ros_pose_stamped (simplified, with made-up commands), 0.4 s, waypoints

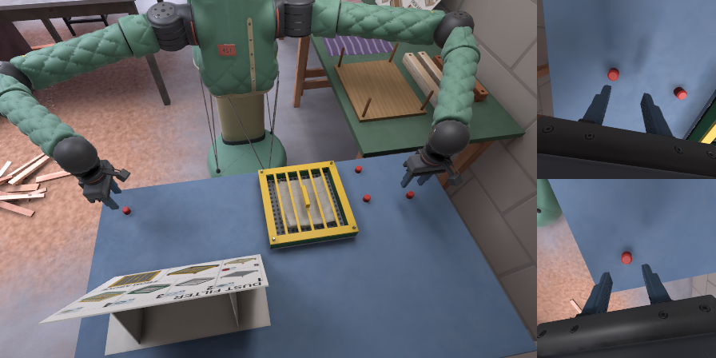R 665 -441 90, 0 0 -100, 100 -2 0, 45. L 762 471 91, -1 0 -100, -1 -100 0, 45. Base. Camera 1159 -60 833, -54 10 -83, 17 99 0
right_pose: {position: {x: 0.6654, y: -0.4410, z: 0.0905}, orientation: {x: -0.713, y: -0.701, z: -0.001, w: 0.000}}
right_gripper: {position: 0.0449}
left_pose: {position: {x: 0.7623, y: 0.4710, z: 0.0913}, orientation: {x: 1.000, y: -0.007, z: -0.003, w: 0.002}}
left_gripper: {position: 0.0454}
base: {forward: 0.0000, left: 0.0000, turn_left: 0.000}

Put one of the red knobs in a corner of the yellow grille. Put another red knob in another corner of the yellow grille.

right_pose: {position: {x: 0.6655, y: -0.4410, z: 0.0902}, orientation: {x: -0.713, y: -0.701, z: -0.001, w: 0.001}}
left_pose: {position: {x: 0.7646, y: 0.4992, z: 0.0901}, orientation: {x: 1.000, y: -0.007, z: -0.002, w: 0.000}}
